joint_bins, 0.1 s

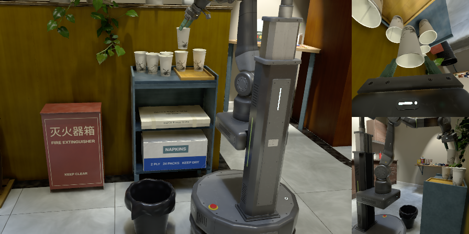R joints -22 19 65 18 67 -33, 582 211 1050, 34 45 -83, -79 61 0, 75. Torso joints 261. Base. Camera -1381 715 1229, 91 -22 -35, -22 -97 3

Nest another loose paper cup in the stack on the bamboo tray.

132 128 129 123 126 138 172 128 128 128 128
